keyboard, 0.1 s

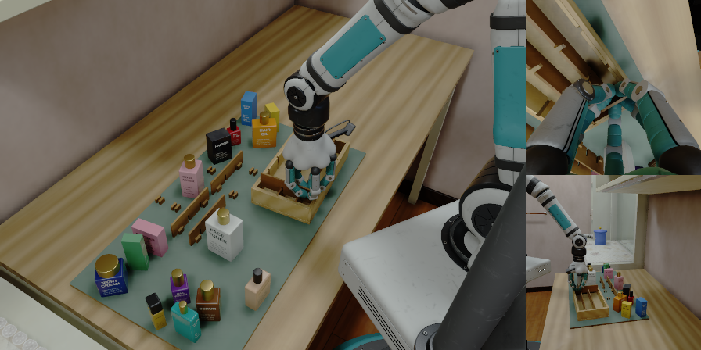R 107 710 714, 9 100 -2, -43 2 -90, 12, tips 0 -9 145, 11 -1 147, 8 15 147, -8 14 147, -11 -2 147. Base. Camera 1545, 1 69 73, 100 -1 0

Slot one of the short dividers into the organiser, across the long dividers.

> x12 thumb 0 -4 1 index 3 -2 2 middle 1 2 1 ring -1 2 0 little -4 -2 1
